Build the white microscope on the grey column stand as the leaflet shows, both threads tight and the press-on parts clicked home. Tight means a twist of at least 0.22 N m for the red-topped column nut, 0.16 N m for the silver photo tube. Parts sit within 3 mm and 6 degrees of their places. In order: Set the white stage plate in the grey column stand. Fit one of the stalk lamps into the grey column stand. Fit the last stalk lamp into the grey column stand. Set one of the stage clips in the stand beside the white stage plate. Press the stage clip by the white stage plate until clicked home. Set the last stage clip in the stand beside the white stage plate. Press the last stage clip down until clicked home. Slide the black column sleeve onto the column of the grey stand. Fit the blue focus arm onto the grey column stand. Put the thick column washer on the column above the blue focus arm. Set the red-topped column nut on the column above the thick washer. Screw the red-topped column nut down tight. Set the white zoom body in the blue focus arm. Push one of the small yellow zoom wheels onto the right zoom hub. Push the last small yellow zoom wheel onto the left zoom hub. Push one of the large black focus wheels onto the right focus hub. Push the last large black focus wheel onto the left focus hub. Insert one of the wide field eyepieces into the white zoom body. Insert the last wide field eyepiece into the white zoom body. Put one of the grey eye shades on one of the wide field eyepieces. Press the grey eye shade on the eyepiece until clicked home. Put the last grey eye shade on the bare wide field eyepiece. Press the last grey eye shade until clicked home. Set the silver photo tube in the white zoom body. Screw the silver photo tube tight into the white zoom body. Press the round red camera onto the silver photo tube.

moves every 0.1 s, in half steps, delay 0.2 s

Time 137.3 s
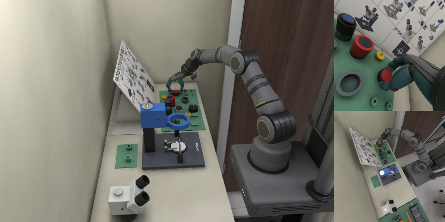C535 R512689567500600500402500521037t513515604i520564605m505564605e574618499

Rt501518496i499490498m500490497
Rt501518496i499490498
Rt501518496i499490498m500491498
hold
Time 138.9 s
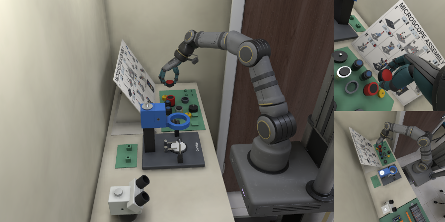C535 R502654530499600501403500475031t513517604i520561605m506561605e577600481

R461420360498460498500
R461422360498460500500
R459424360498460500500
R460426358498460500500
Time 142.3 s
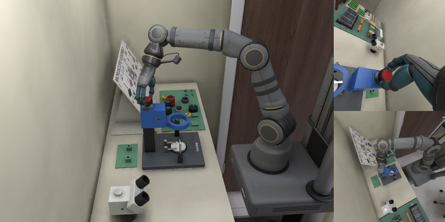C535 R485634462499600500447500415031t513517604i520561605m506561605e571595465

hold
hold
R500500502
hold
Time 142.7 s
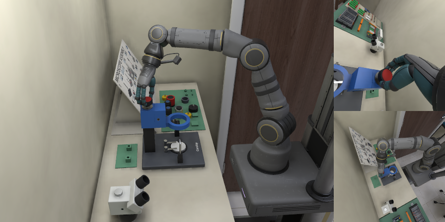C535 R485634462499600501447500415031t513517604i520561605m506561605e571595465

hold
R500500502500532500500t503520495i499490498m499489497
R500500502500564500500
R500500502500598500500
R500500502500612500500i498489498
R500500502500622500500
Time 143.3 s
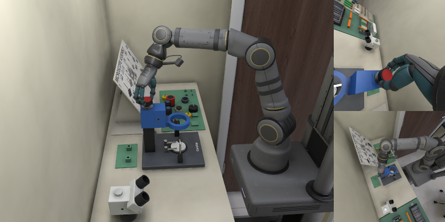C535 R484634462500600501418500442031t514518604i521561605m505561605e578592459

R500500502500624500500
R500500502500624500500t501519495i499489498m500490497
R500502502500624502500
R500502502502624502500t500517496i499490498
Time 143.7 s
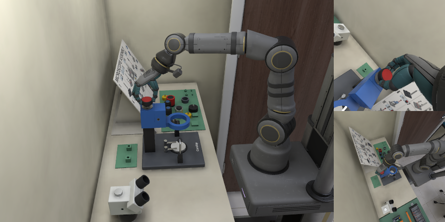C535 R485634462501600501400501504031t514518604i520561605m505561605e587589449

R498500502502624500500
R498500502502626500500t500516496i498491498m499491497
R498500502502626500500t500515496
R499500504502626500500
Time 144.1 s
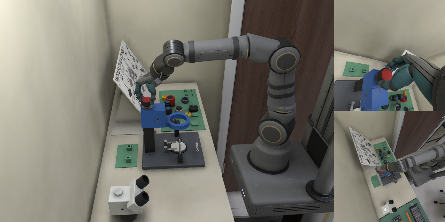C535 R484634462501600500430501571031t514517604i521561605m505561605e583590450

R499500504502624500500t500516496
R500500502502614500500t500519495i499491498m500491497
R500500502502600500500t500515497i499493499m500493498
R502500500500568500500t501505499i500498499m500498499
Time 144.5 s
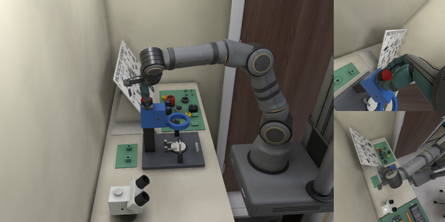C535 R484634462500600500505500600031t512516604i520560605m505560605e564596453

R502500500500534500500t501500500i500501500m500501500
R502500500500494500500t501499500i500502500m500501500e507496507
R502500500500462500500t501498500i500502500m500502500e539476511
R502500502500432500500t501498500i500503500m500502500
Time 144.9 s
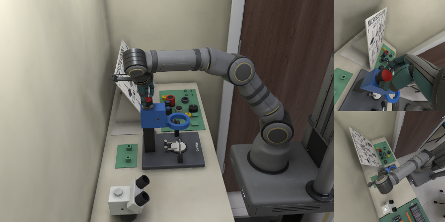C535 R484634462500600500523500597035t513515604i521562605m505562605e556601452

R500498502500410500500t500495500i500506500m500506500
R500498500500390500500t499494500i500506500m500506500
R500498500500376500500
R502500500500368500500t499498500
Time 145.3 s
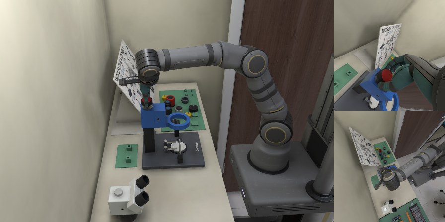C535 R484634462500600500477500597044t513510604i521567605m505567605e570594453

R502500500498366500500t500501500
R500500500498368502500t500501500
R497496504497370504500
R497494506499370504500
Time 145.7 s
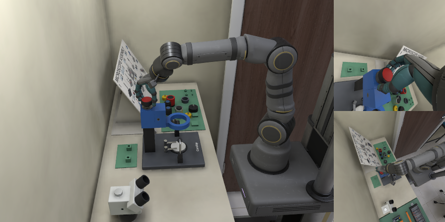C535 R485635462502600500414502550047t513509604i521569605m505569605e586589448

R495494505499368504500
R495496503497366504500
R496498501498364502500
R498498502498362502500
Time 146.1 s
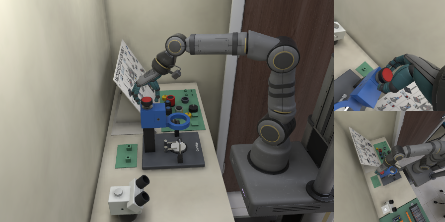C535 R485634462501600501404501473047t513509604i521569605m505569605e584589452

R498500502498364502500e403550592
R498500502498374500500
R497500504498388500500t500503500i499498500m501498500
R500500502498414500500t500508500i499495500m501492500
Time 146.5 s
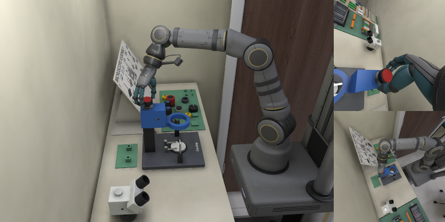C535 R484634462500600501461501408047t513509604i521569605m505569605e569597466

R500502500498438500500t500507500m500495500
R500502500498466498500i500495500m500495500
R500500500t500504500i500495500m500499500
Rt500499500i500495500
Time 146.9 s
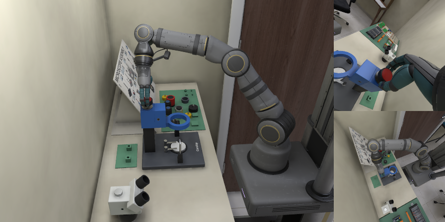C535 R484634462500600500495500400036t513515604i520564605m505563605e556606471

R500500500500500500500t500503500i500499500m500498500
Rt500511498i500496499m500494498
Rt501520495i499492498m500491497
R500500500500502500500t501521494i499490498m500490497
R500498500500528500500t501522494i499489498m499489497
R500498500500560500500
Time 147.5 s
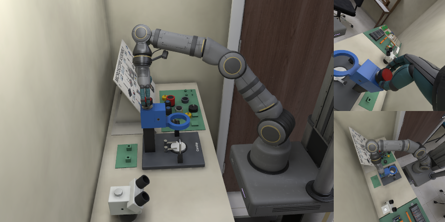C535 R484634462500600500496500400032t513517604i520562605m505562605e556607471

R500498500500570500500
R500498500500562500500t502522494
R500498502500548500500
R500500502500544502500
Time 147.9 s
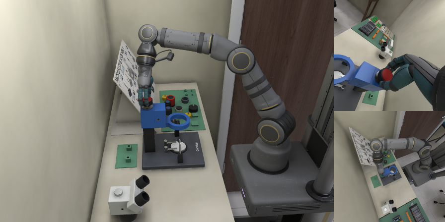C535 R485634462500600500466500406032t512517604i520561605m505561605e566599468

R500500502500544502500t502519495i499491498m500491497
R498498502500546500500t502515497i499493499m501492498
R498498500500568500500
R498500500500598500500
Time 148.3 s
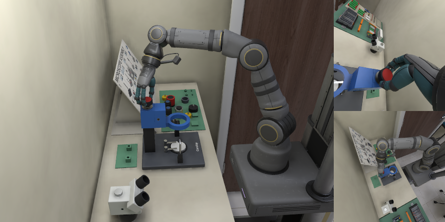C535 R485634462500600500441500419032t513517604i521561605m505561605e573594464

R500500500502620500500t501515497m499493498
R500500502500628500500
R500500502500628500500t502517496i498492498m499492498
R500500502500628500500t502519495i498491498m500491497
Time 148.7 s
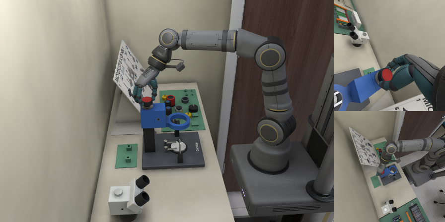C535 R485634462501600500403501475032t513517604i521561605m505561605e584589452

R500500500500628500500t502521495i498489498m500490497
R498500502502630500500m500489497
R498500502502630500500t501521494
R498500502502632500500
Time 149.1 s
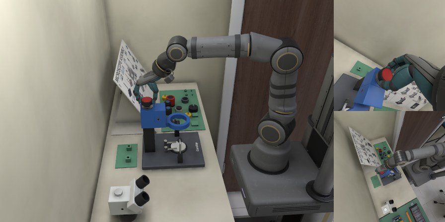C535 R485634462501600499409501542032t514517604i520562605m505561605e587589448

R497498504502632502500
R499500504502630500500t501520495i499490498m500490497
R499500504502620500500e381554516
R500500502500606498500t502516497i499494499m500493498
